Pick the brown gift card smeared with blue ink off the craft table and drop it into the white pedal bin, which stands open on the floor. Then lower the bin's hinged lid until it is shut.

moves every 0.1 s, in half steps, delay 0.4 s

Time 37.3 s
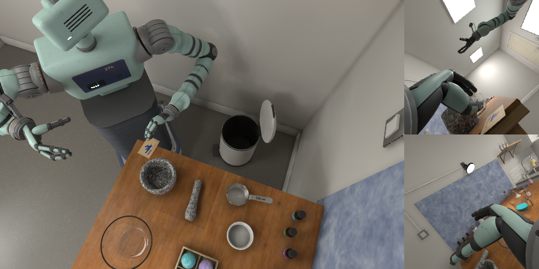C566 R406660318597508521522491403080t513490603i518589604m503590605e286660344 L443743356449543425522590537023t513480604i518444605m504444605e493746465

L494530480481516514500
L490514471488510510500
L488504471493506505500t500495500i500505500m500505500
L489500477
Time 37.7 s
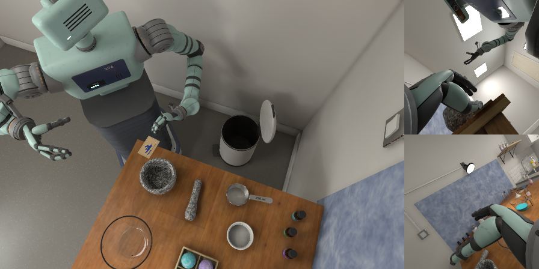C566 R406660318597508521522491403080t513490603i518589604m503590605e287660344 L445753361435522427514598517022t513478604i518444605m504443605e482753466

L493500484i500505500m500505500
L497498493t500496500i500505500m500505500
Lt500496500i500505500m500505500
Lt500496500i500505500m500505500
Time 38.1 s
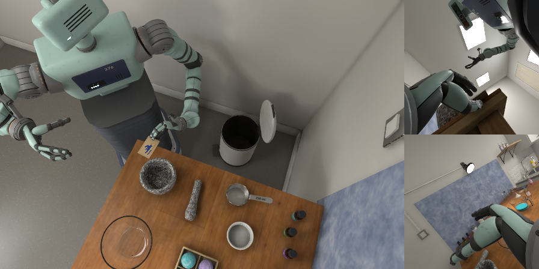C566 R406660318597508521522491403080t513490603i518589604m503590605e287660344 L442755355430514430510599510016t513475604i518447605m504447605e481758456

Lt500496500i500505500m500505500
Lt500496500i500505500m500505500
Lt500496500i500505500m500505500
Lt500496500
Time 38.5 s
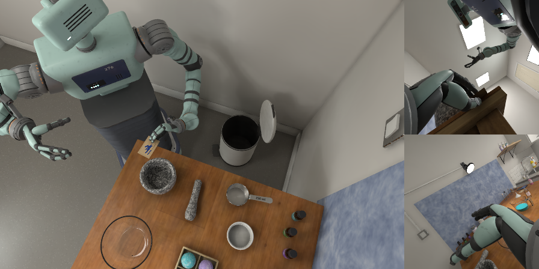C566 R406660318597508521522491403080t513490603i518589604m503590605e287660344 L442755354430514430510599510006t513470604i518452605m504452605e481758455

Lt500498499i500503499m500501499
Lt500492497i499505498m500502498
Lt501487495i499508496m500504497
Li499508496
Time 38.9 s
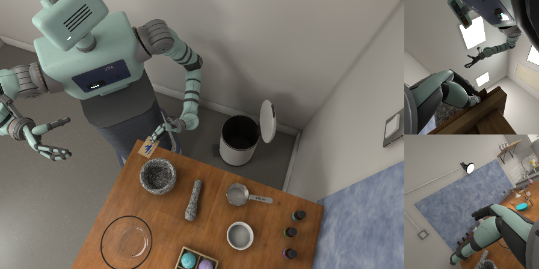C566 R406660318597508521522491403080t513490603i518589604m503590605e287660344 L442755354430514430510599510000t513468605i518457606m503456606e481758455

Lt501487495i499509497m500505498
L507494508500498500500
R500496502 L521484519503494497500i499509496m501505498
R498496502 L536478534506488493500
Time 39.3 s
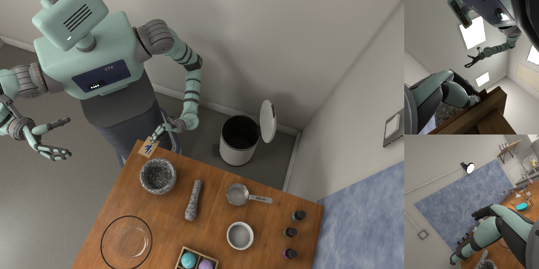C566 R406660318597508521522491403080t513490603i518589604m503590605e287660344 L442755354430514430510599510000t513466604i518457605m503457605e481758455

R495494503 L551478548508482491500e499466569
R491492502 L563484557512476490500
R490492500 L572494563514472491500
R490492498 L578506564514468491500
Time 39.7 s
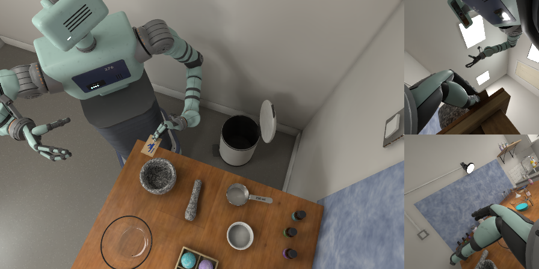C566 R406660317597508521522491403080t513490603i518589604m503590605e286660344 L446753358434518427512598513000t513466604i517458605m504457605e482755462

R489492496 L579520562516466493500
R489492496 L576532557515466495500
R486490497 L574542555515466495500
R486488497 L574548555515466495500
